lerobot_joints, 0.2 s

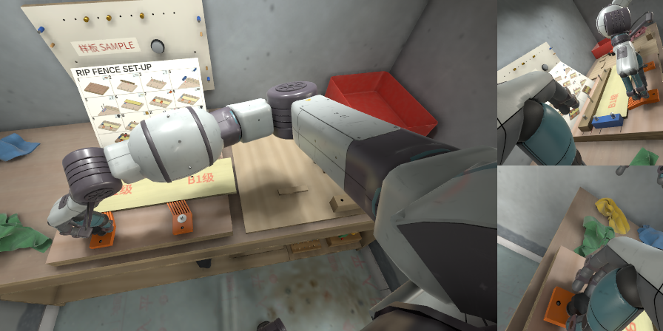R joints 82 17 -89 109 48 -60 32, 516 234 87, 1 -2 -100, 43 90 -1, 38, tips 21 29 153, 34 87 155, 9 87 154. L joints 84 77 -74 79 144 -74 -87, 636 512 241, 9 -34 -94, -22 91 -35, 119, tips 21 14 152, 30 -130 154, 6 -130 154. Torso joints 528. Base. Head -27 54. Camera 143 -33 655, 53 -27 -81, -46 -89 0
{"right_j1.pos": 82.1, "right_j2.pos": 17.3, "right_j3.pos": -89.4, "right_j4.pos": 109.4, "right_j5.pos": 47.8, "right_j6.pos": -59.8, "right_j7.pos": 31.6, "right_grip.pos": 32, "right_thumb_x.pos": 21.0, "right_thumb_y.pos": 29.1, "right_thumb_z.pos": 153.1, "right_index_x.pos": 34.0, "right_index_y.pos": 87.1, "right_index_z.pos": 154.9, "right_middle_x.pos": 8.9, "right_middle_y.pos": 87.2, "right_middle_z.pos": 154.1, "left_j1.pos": 84.1, "left_j2.pos": 76.8, "left_j3.pos": -74.2, "left_j4.pos": 78.5, "left_j5.pos": 143.9, "left_j6.pos": -74.1, "left_j7.pos": -87.2, "left_grip.pos": 100, "left_thumb_x.pos": 21.4, "left_thumb_y.pos": 13.5, "left_thumb_z.pos": 151.9, "left_index_x.pos": 29.9, "left_index_y.pos": -129.6, "left_index_z.pos": 153.6, "left_middle_x.pos": 5.8, "left_middle_y.pos": -130.2, "left_middle_z.pos": 154.5, "t1.pos": 528.4, "forward.pos": 0.0, "left.pos": 0.0, "turn_left.pos": 0.0, "pan.pos": -27.4, "tilt.pos": 53.7}

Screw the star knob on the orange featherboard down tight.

{"right_j1.pos": 87.4, "right_j2.pos": 17.6, "right_j3.pos": -93.1, "right_j4.pos": 104.9, "right_j5.pos": 67.0, "right_j6.pos": -50.0, "right_j7.pos": 6.6, "right_grip.pos": 31, "right_thumb_x.pos": 21.0, "right_thumb_y.pos": 29.0, "right_thumb_z.pos": 153.1, "right_index_x.pos": 33.9, "right_index_y.pos": 86.8, "right_index_z.pos": 154.9, "right_middle_x.pos": 8.9, "right_middle_y.pos": 87.1, "right_middle_z.pos": 154.0, "left_j1.pos": 84.3, "left_j2.pos": 76.9, "left_j3.pos": -74.1, "left_j4.pos": 78.6, "left_j5.pos": 143.9, "left_j6.pos": -74.2, "left_j7.pos": -87.1, "left_grip.pos": 100, "left_thumb_x.pos": 21.4, "left_thumb_y.pos": 13.5, "left_thumb_z.pos": 151.9, "left_index_x.pos": 29.9, "left_index_y.pos": -129.6, "left_index_z.pos": 153.6, "left_middle_x.pos": 5.8, "left_middle_y.pos": -130.1, "left_middle_z.pos": 154.5, "t1.pos": 527.6, "forward.pos": 0.1, "left.pos": -0.1, "turn_left.pos": 0.0, "pan.pos": -27.3, "tilt.pos": 53.7}
